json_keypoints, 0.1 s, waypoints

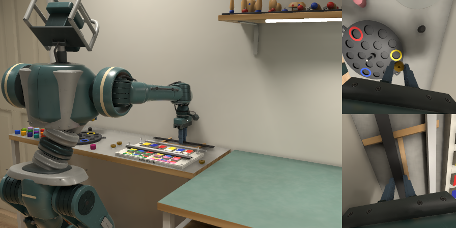R 609 -257 23, 0 0 -100, -99 12 0, 23. L 575 263 99, 0 0 -100, 93 -36 0, 25. Base. Camera -1063 -906 514, 90 38 -19, 39 -92 1
{"right": {"points": [609.3, -257.5, 143.2, 630.3, -259.9, 23.1, 587.4, -254.8, 23.3]}, "left": {"points": [575.2, 263.0, 219.1, 596.4, 254.5, 99.2, 554.3, 270.7, 99.1]}, "base": [0.0, 0.0, 0.000]}

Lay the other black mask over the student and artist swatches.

{"right": {"points": [594.5, -255.9, 187.8, 612.4, -257.9, 67.7, 576.1, -253.3, 67.8]}, "left": {"points": [575.3, 263.0, 219.0, 584.6, 259.0, 99.0, 565.9, 266.4, 99.0]}, "base": [0.0, -0.1, 0.000]}
